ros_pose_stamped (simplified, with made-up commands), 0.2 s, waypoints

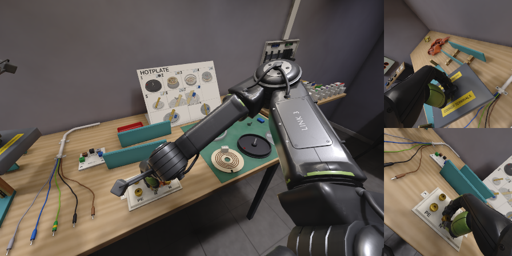R 414 -95 881, -1 1 -100, 100 9 0, 12, tips 14 33 123, 25 59 125, 6 61 125, -10 43 56, -22 41 51. L 652 250 1046, -1 0 -100, -39 -92 0, 9, tips 15 -35 124, 24 -59 125, 6 -59 125, -10 -43 56, -22 -41 51. Base. Head -32 36. Camera 98 -43 1323, 69 -43 -59, -53 -85 0
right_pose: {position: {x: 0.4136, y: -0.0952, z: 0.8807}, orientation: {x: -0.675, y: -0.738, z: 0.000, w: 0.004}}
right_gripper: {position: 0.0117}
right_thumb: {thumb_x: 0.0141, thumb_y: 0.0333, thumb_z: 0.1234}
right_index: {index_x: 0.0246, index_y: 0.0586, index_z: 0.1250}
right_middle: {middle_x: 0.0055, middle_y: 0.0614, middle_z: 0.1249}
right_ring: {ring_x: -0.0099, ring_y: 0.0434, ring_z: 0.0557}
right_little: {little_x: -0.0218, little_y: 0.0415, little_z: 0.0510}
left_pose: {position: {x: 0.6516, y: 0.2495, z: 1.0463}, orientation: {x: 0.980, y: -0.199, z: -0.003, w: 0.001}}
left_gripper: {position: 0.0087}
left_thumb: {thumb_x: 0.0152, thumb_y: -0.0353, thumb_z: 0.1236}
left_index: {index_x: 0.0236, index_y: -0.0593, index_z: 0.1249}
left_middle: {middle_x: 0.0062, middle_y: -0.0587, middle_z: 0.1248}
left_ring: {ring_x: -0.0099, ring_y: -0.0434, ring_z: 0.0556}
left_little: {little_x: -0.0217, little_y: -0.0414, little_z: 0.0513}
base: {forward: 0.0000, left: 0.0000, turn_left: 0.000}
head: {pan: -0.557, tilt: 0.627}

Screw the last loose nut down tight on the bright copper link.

right_pose: {position: {x: 0.4149, y: -0.1006, z: 0.8806}, orientation: {x: -0.680, y: -0.733, z: 0.003, w: 0.001}}
right_gripper: {position: 0.0000}
right_thumb: {thumb_x: 0.0249, thumb_y: 0.0775, thumb_z: 0.0963}
right_index: {index_x: 0.0195, index_y: 0.0334, index_z: 0.1125}
right_middle: {middle_x: 0.0050, middle_y: 0.0378, middle_z: 0.1111}
right_ring: {ring_x: -0.0100, ring_y: 0.0436, ring_z: 0.0554}
right_little: {little_x: -0.0214, little_y: 0.0415, little_z: 0.0510}
left_pose: {position: {x: 0.6515, y: 0.2482, z: 1.0470}, orientation: {x: 0.980, y: -0.199, z: -0.003, w: 0.000}}
left_gripper: {position: 0.0000}
left_thumb: {thumb_x: 0.0155, thumb_y: -0.0533, thumb_z: 0.1166}
left_index: {index_x: 0.0223, index_y: -0.0514, index_z: 0.1221}
left_middle: {middle_x: 0.0053, middle_y: -0.0493, middle_z: 0.1206}
left_ring: {ring_x: -0.0101, ring_y: -0.0437, ring_z: 0.0553}
left_little: {little_x: -0.0213, little_y: -0.0414, little_z: 0.0513}
head: {pan: -0.556, tilt: 0.627}
